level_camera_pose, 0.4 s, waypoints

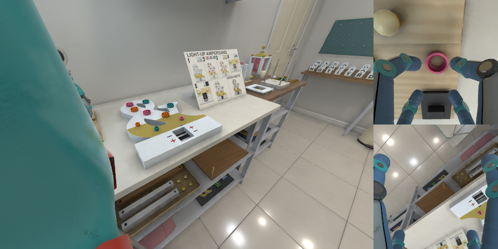R 186 -65 120, 0 100 0, -62 0 78, 126, tips 0 -73 123, 72 0 123, 0 72 123, -72 0 123. L -431 255 443, 0 100 1, 15 -1 99, 50, tips 0 32 124, 32 0 123, 0 -32 123, -32 0 123. Base. Head 52 34. Camera 318, 0 57 82, 100 0 0
R546484280500600500438500578126t500500500i500500500m500500500r500500500 L392564361500600501515499599050t500500500i500500500m500500500r500500500 B500500500 E500500

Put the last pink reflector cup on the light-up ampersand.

L392570361500600501515499599044t500497499i499500500m500502499r502500499 E499499
